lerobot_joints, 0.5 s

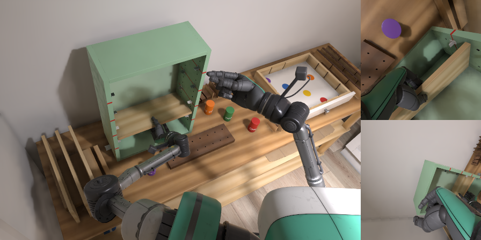R joints 51 -8 -41 102 48 -56 115, 399 262 596, -26 94 21, 83 32 -45, 9, tips 16 29 125, 15 64 125, 6 43 74, -10 40 66, -22 39 59. L joints 20 53 -44 96 -4 -73 -96, 504 453 151, 74 67 0, 10 -11 99, 7, tips 16 -34 124, 22 -57 125, 4 -55 125, -12 -52 122, -27 -53 109. Torso joints 379. Base. Camera -131 236 1126, 57 10 -81, 30 -95 10
{"right_j1.pos": 51.3, "right_j2.pos": -7.8, "right_j3.pos": -40.9, "right_j4.pos": 102.3, "right_j5.pos": 47.8, "right_j6.pos": -55.6, "right_j7.pos": 115.5, "right_grip.pos": 10, "right_thumb_x.pos": 15.5, "right_thumb_y.pos": 29.2, "right_thumb_z.pos": 124.6, "right_index_x.pos": 15.2, "right_index_y.pos": 64.1, "right_index_z.pos": 125.3, "right_middle_x.pos": 6.1, "right_middle_y.pos": 43.1, "right_middle_z.pos": 73.8, "right_ring_x.pos": -10.1, "right_ring_y.pos": 40.4, "right_ring_z.pos": 65.7, "right_little_x.pos": -21.5, "right_little_y.pos": 39.0, "right_little_z.pos": 59.4, "left_j1.pos": 19.6, "left_j2.pos": 52.9, "left_j3.pos": -43.8, "left_j4.pos": 96.0, "left_j5.pos": -3.5, "left_j6.pos": -73.3, "left_j7.pos": -95.7, "left_grip.pos": 7, "left_thumb_x.pos": 15.7, "left_thumb_y.pos": -34.3, "left_thumb_z.pos": 124.1, "left_index_x.pos": 21.5, "left_index_y.pos": -57.2, "left_index_z.pos": 125.5, "left_middle_x.pos": 4.2, "left_middle_y.pos": -55.4, "left_middle_z.pos": 125.2, "left_ring_x.pos": -12.3, "left_ring_y.pos": -52.1, "left_ring_z.pos": 121.7, "left_little_x.pos": -27.3, "left_little_y.pos": -52.6, "left_little_z.pos": 109.2, "t1.pos": 378.6, "forward.pos": 0.0, "left.pos": 0.0, "turn_left.pos": 0.0}

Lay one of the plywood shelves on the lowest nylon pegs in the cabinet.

{"right_j1.pos": 51.3, "right_j2.pos": -7.8, "right_j3.pos": -40.9, "right_j4.pos": 102.5, "right_j5.pos": 47.7, "right_j6.pos": -55.6, "right_j7.pos": 115.5, "right_grip.pos": 10, "right_thumb_x.pos": 15.5, "right_thumb_y.pos": 29.5, "right_thumb_z.pos": 123.8, "right_index_x.pos": 15.1, "right_index_y.pos": 63.6, "right_index_z.pos": 125.3, "right_middle_x.pos": 6.0, "right_middle_y.pos": 43.3, "right_middle_z.pos": 74.1, "right_ring_x.pos": -10.2, "right_ring_y.pos": 40.4, "right_ring_z.pos": 65.9, "right_little_x.pos": -21.2, "right_little_y.pos": 39.0, "right_little_z.pos": 59.4, "left_j1.pos": 18.8, "left_j2.pos": 52.0, "left_j3.pos": -44.0, "left_j4.pos": 94.0, "left_j5.pos": -5.3, "left_j6.pos": -70.6, "left_j7.pos": -93.1, "left_grip.pos": 0, "left_thumb_x.pos": 14.3, "left_thumb_y.pos": -54.6, "left_thumb_z.pos": 116.1, "left_index_x.pos": 19.8, "left_index_y.pos": -44.9, "left_index_z.pos": 121.3, "left_middle_x.pos": 4.4, "left_middle_y.pos": -51.4, "left_middle_z.pos": 123.8, "left_ring_x.pos": -11.9, "left_ring_y.pos": -49.3, "left_ring_z.pos": 120.3, "left_little_x.pos": -27.4, "left_little_y.pos": -53.2, "left_little_z.pos": 109.3, "t1.pos": 378.7, "forward.pos": 0.0, "left.pos": 0.0, "turn_left.pos": 0.0}
